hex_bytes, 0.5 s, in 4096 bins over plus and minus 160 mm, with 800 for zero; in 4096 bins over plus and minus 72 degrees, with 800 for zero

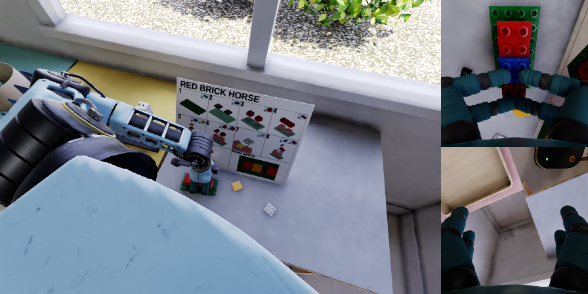R 471 278 -190, 0 100 0, -77 0 64, 112, tips 19 -66 131, 19 66 131, -19 66 131, -19 -66 131. L -58 681 260, -1 100 -1, 18 1 98, 7, tips 19 11 106, 19 -12 105, -19 -6 103, -19 6 104. Base. Head 40 60. Camera 727, 0 87 50, 100 0 0

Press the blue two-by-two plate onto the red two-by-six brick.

7F480680180080080000080080080080080080080080080080080080075B8017077FF80187DA748009018588006CC87F8006F686480090785F800800800800800
